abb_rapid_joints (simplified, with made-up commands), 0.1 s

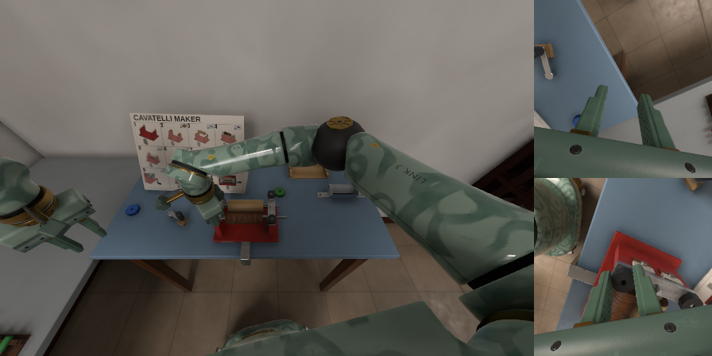R joints 90 -5 -101 78 -123 93 -60, 430 91 125, 1 0 -100, 90 44 1, 24. L joints 122 74 -124 122 -117 92 -123, 387 353 196, 0 -1 -100, -62 79 -1, 36. Torso joints 337. Base. Camera 145 -13 591, 66 -13 -74, -19 -98 0
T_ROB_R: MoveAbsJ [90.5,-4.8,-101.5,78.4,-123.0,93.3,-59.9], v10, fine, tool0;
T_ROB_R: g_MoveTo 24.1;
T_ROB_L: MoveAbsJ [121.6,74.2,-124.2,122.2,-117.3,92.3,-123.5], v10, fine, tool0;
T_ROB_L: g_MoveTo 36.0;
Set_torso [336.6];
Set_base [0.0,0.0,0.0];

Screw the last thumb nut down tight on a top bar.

T_ROB_R: MoveAbsJ [88.1,-3.7,-98.8,79.4,-127.5,97.3,-32.0], v150, fine, tool0;
T_ROB_R: g_MoveTo 0.7;
T_ROB_L: MoveAbsJ [121.9,74.2,-124.2,122.7,-117.4,92.6,-123.1], v20, fine, tool0;
Set_base [0.0,-0.2,0.0];
